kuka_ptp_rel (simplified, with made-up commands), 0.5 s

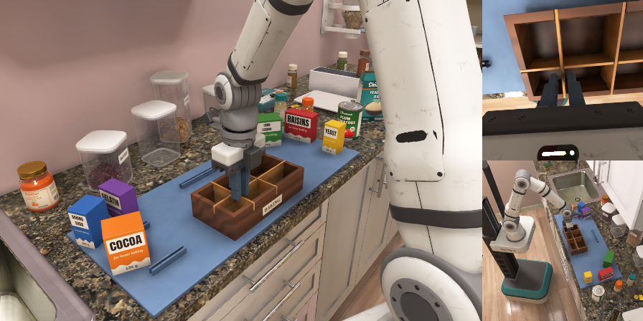R joints -8 19 122 0 37 -17, 487 61 83, 2 0 -100, 42 -91 1, 14. Torso joints 549. Camera -93 297 503, 81 -33 -48, -39 -92 -2

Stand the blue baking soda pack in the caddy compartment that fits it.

PTP_REL {A1 -12.33, A2 -3.11, A3 -7.95, A4 -8.57, A5 8.94, A6 36.28}
GRIP(56.2)
